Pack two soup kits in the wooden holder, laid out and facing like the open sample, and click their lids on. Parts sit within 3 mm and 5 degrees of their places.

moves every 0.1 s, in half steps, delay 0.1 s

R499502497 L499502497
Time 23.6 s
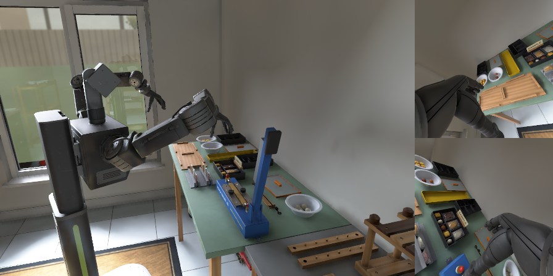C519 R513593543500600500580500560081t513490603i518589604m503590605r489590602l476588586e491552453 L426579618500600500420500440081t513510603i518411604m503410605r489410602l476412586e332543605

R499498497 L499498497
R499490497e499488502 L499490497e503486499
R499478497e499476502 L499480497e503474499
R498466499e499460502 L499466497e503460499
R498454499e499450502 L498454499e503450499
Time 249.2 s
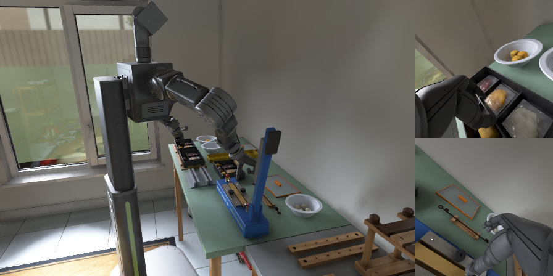C519 R540627500500600500598500517074t513496605i520583606m506583605r491534555l482533550e505541435 L456653672524597501502500400022t513485604i513437606m505463562r492466555l482467550e388564656

L493502496
L494502494
hold
hold
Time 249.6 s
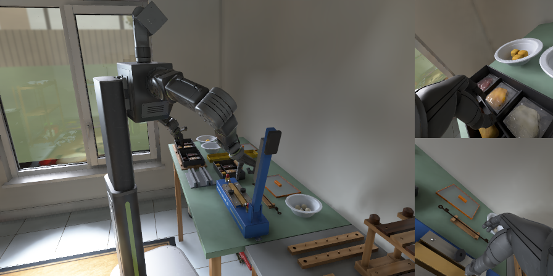C519 R540627500500600500598500517074t513496605i520583606m506583605r491534555l482533550e505541435 L455653671524597501502500400022t513485604i513437606m505463562r492466555l482467550e387564656

L500500500
L502496501
L502484501
L499472497
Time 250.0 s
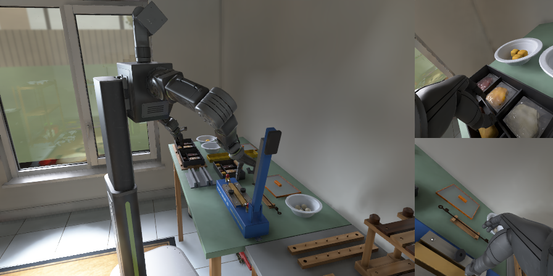C519 R540627500500600500598500517074t513496605i520583606m506583605r491534555l482533550e505541435 L455653671524597501502500400022t513485604i513437606m505463562r492466555l482467550e387564656

L491458491
L480450479
L468452468
L461462460
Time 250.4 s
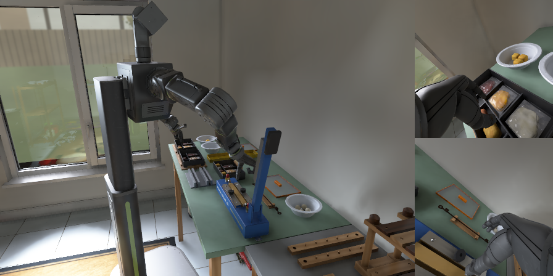C519 R540627500500600500598500517074t513496605i520583606m506583605r491534555l482533550e505541435 L454647670524597501502500400022t513485604i513437606m505463562r492466555l482467550e385560657

L465474461
L471484467
L481490481
hold
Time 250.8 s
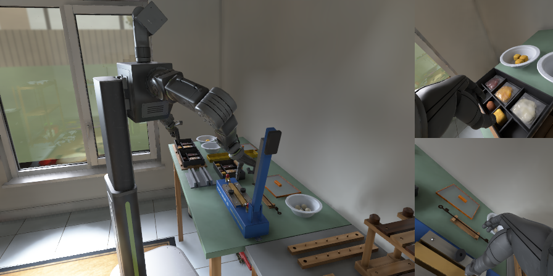C519 R540627500500600500598500517074t513496605i520583606m506583605r491534555l482533550e505541435 L449641664524597501502500400022t513485604i513437606m505463562r492466555l482467550e381555657

L495500496500498500500
hold
hold
hold
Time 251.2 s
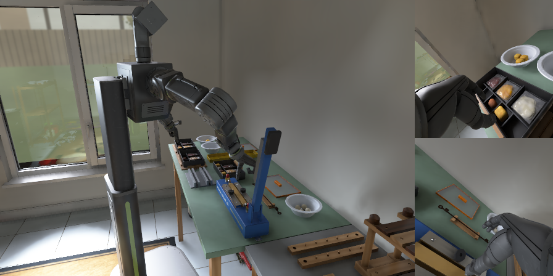C519 R540627500500600500598500517074t513496605i520583606m506583605r491534555l482533550e505541435 L448641663524597501503500400022t513485604i513437606m505463562r492466555l482467550e381554657

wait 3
L510502508499500502500t500499500i500501500
L524504516497496503500
L544506532496494507500
L563506544493490508500
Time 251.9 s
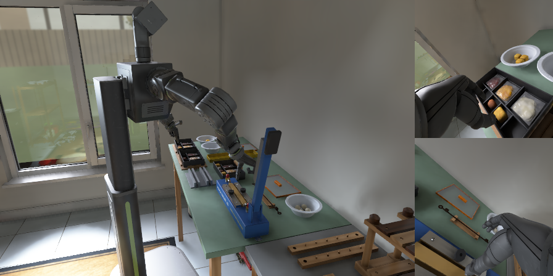C519 R540627500500600500598500517074t513496605i520583606m506583605r491534555l482533550e505541435 L449641664523597501504500400021t513484604i513438606m505463562r492466555l482467550e382555657

L582506559492488512500e561540506
L596508568489486513500e578546505
L604508573489484515500e596548502
L610508575489484515500e608548498
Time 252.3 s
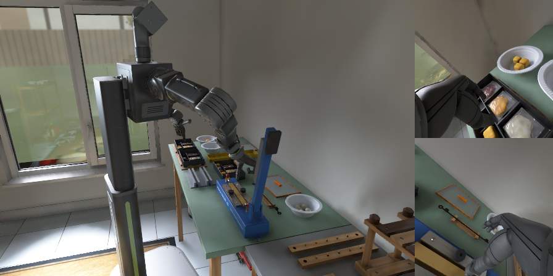C519 R540627500500600500598500517074t513496605i520583606m506583605r491534555l482533550e505541435 L461642672518598498510496401021t513484604i513438606m505463562r492466555l482467550e390562658

L610508575489482515500
L606508573489484515500
L596506566491486514500
L584506558492488512500
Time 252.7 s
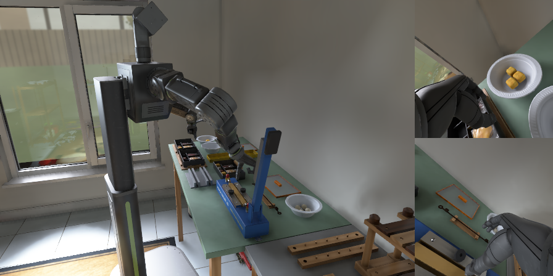C519 R540627500500600500598500517074t513496605i520583606m506583605r491534555l482533550e505541435 L478644685509599492520490402021t513484604i513438606m505463562r492466555l482467550e408570657

L563506544495490509500
L546504532498492506500
L525502519
hold
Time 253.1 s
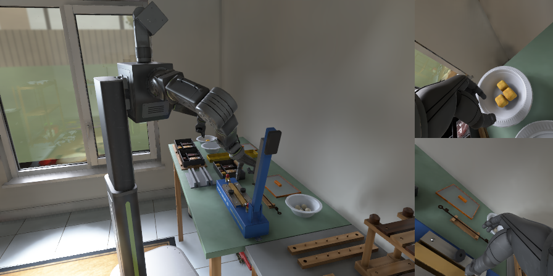C519 R540627500500600500598500517074t513496605i520583606m506583605r491534555l482533550e505541435 L490644693504599488526487404021t513484604i513438606m505463562r492466555l482467550e426572653

hold
L497502501500500500500
hold
hold
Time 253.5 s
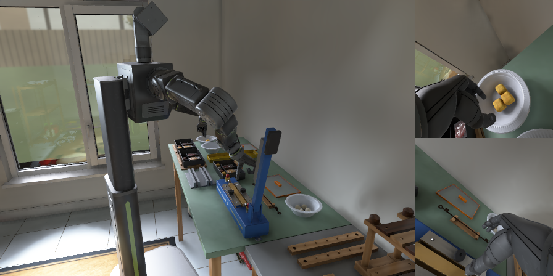C519 R540627500500600500598500517074t513496605i520583606m506583605r491534555l482533550e505541435 L491644694504599488527488405021t513484604i513438606m505463562r492466555l482467550e428572652

hold
hold
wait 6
L500514506500504500500
L503530511500510500500
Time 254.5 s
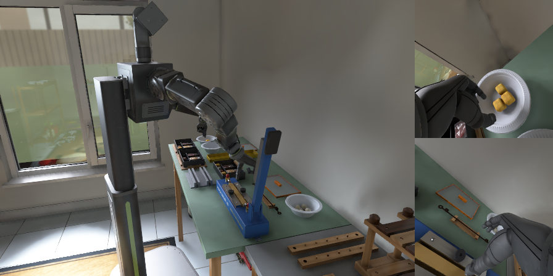C519 R540627500500600500598500517074t513496605i520583606m506583605r491534555l482533550e505541435 L491644694504599488527487405021t513484604i513438606m505463562r492466555l482467550e428572652

L504550514502512501500
L506562513502512501500
L504560508
L501548503
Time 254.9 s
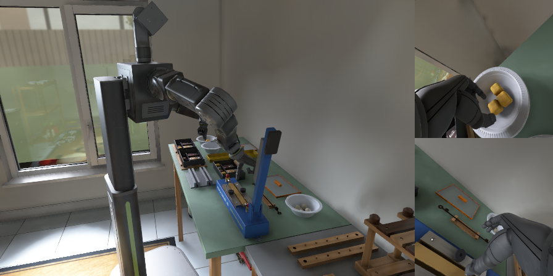C519 R540627500500600500598500517074t513496605i520583606m506583605r491534555l482533550e505541435 L492652696502599488521488403021t513484604i513438606m505463562r492466555l482467550e432574650

L500530500
L498516499
hold
hold
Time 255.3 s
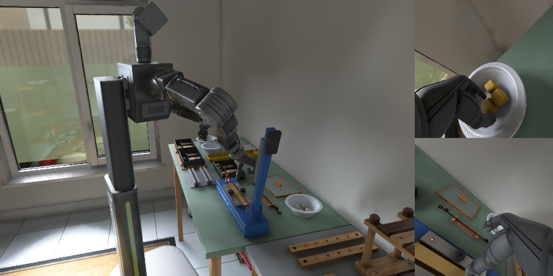C519 R540627500500600500598500517074t513496605i520583606m506583605r491534555l482533550e505541435 L492656696502599488520488403021t513484604i513438606m505463562r492466555l482467550e436577647

hold
Lt500498500i500504500
Lt500492500i500506500
Lt500489500i500506500
Lt500496500i500507500
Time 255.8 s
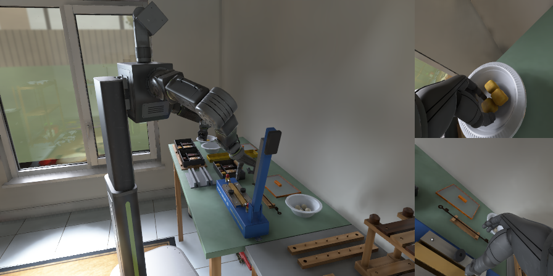C519 R540627500500600500598500517074t513496605i520583606m506583605r491534555l482533550e505541435 L492657696502599488520488403015t513480604i513442606m505463562r492466555l482467550e436577647

Li500503499
Lt500498499i501506498m500500499r500500499l501500499
Lm500500497r500500498l501500498
Lt500494499i500505499
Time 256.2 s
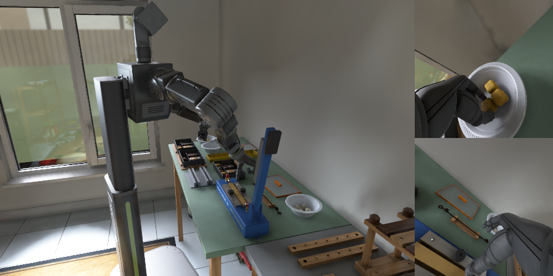C519 R540627500500600500598500517074t513496605i520583606m506583605r491534555l482533550e505541435 L492657696502599488521488403012t513479605i513445605m506463562r492466555l482467550e436577647

Lm500500497r500500498l500500498
hold
hold
hold
L499486502
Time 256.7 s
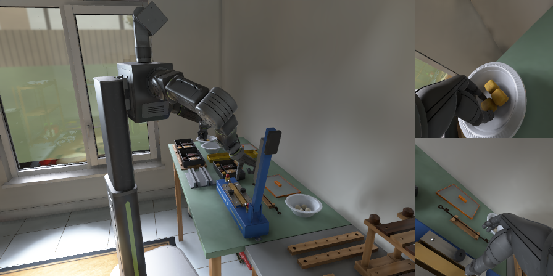C519 R540627500500600500598500517074t513496605i520583606m506583605r491534555l482533550e505541435 L492657696502599488521488403011t512477605i512445605m506463559r492466552l482467547e436577647

L498466499500502500500
L494438492500508500500e451470540
L488420479500516500500
L477420463500528500500
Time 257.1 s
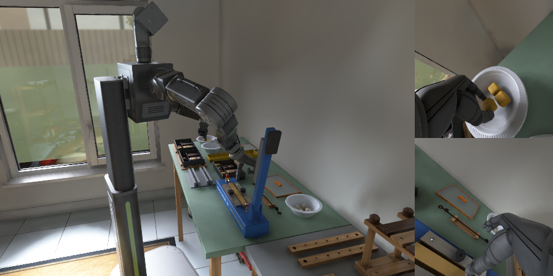C519 R540628500500600500598500517074t513496605i520583606m506583605r491534555l482533550e505541435 L492650696502599489518489402011t512477605i512445605m506463558r492466552l482467547e433575649

L467430447498540499500
L461450434498548499500
L458468429498552499500
L459482427498552499500
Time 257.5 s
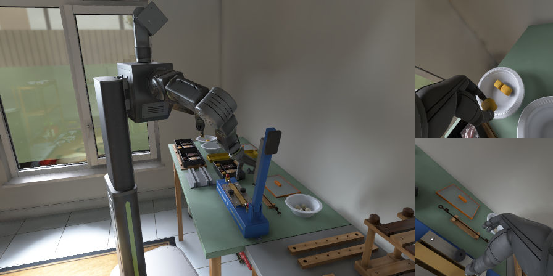C519 R540627500500600500598500517074t513496605i520583606m506583605r491534555l482533550e505541435 L488639688500599489498489401010t512477605i512445605m506463558r492466552l482467547e418569656

L461490428497552501500
L461494428497552501500
L461498428500552500500
L459500427500552500500
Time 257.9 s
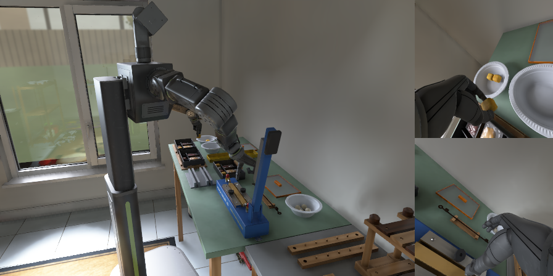C519 R540627500500600500598500517074t513496605i520583606m506583605r491534555l482533550e505541435 L482637676496599489470488405010t512477605i512445605m506463558r492466552l482467547e406565659

L459502427500552500500
L460502430498552499500
L460502430498552499500
L460502430498552499500
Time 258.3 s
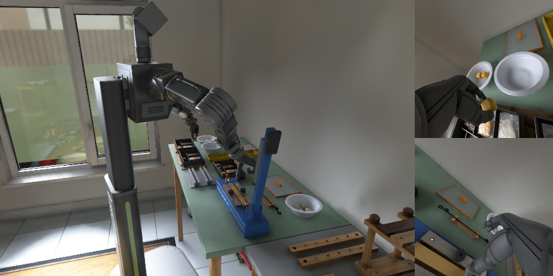C519 R540627500500600500598500517074t513496605i520583606m506583605r491534555l482533550e505541435 L475637665494599491444489418010t512477605i512445605m506463558r492466552l482467547e397561660

L460502430498552499500
L461502428500552500500
L460502430500552500500
L460502430500552500500
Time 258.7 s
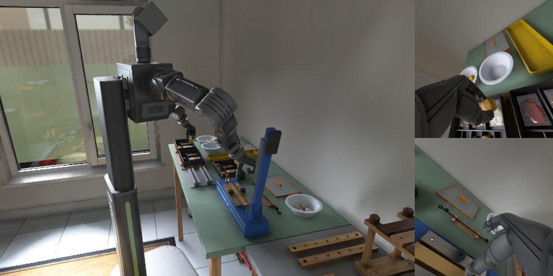C519 R540627500500600500598500517074t513496605i520583606m506583605r491534555l482533550e505541435 L469637654491599493423489437010t512477605i512445605m506463558r492466552l482467547e390557660

L460504430497552501500
L463510435497548501500
L468516443500540500500
L476528458500530500500e497494501
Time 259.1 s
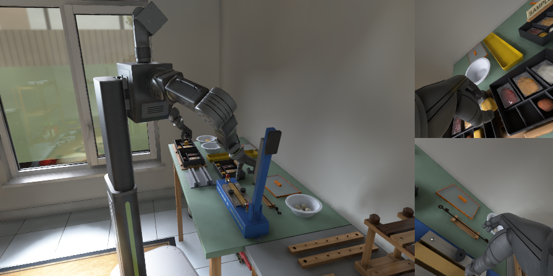C519 R540627500500600500598500517074t513496605i520583606m506583605r491534555l482533550e505541435 L463638643489599496409488461010t512477605i512445605m506463558r492466552l482467547e386554659

L485534474500518500500e504502501
L492528487e506504500
hold
hold
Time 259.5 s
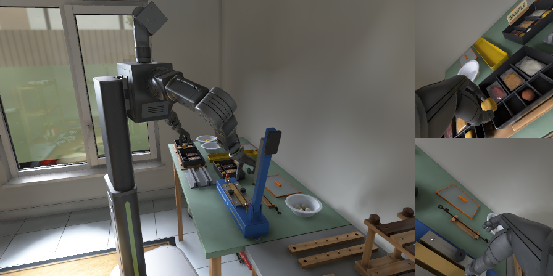C519 R540627500500600500598500517074t513496605i520583606m506583605r491534555l482533550e505541435 L461642639489599497405488471010t512477605i512445605m506463558r492466552l482467547e386555659

L498504499
hold
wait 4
L497512497500502500500
L495522496
